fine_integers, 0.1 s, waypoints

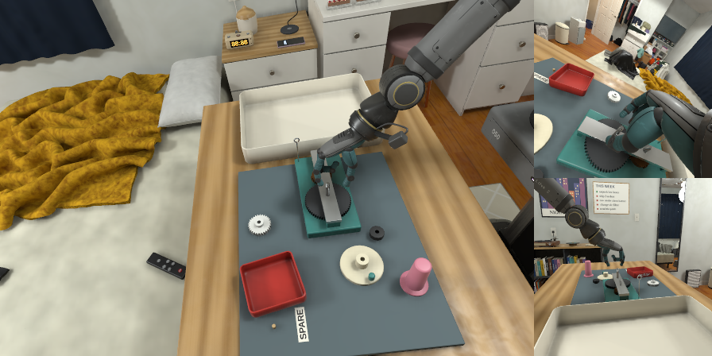R 573 62 117, 9 29 -95, 98 -18 4, 24, tips 13 14 104, 13 65 105, 5 36 62. Base. Camera 669 484 634, 6 -66 -75, -99 7 -14
57276,6240,11731,-22675,-18933,-3825,2412,1292,1372,10416,1311,6455,10536,534,3632,6201,0,0,0

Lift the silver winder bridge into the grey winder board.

58180,1840,10375,-22491,-20895,-1623,2466,1368,1337,10411,1306,6471,10537,536,3610,6156,8,16,3
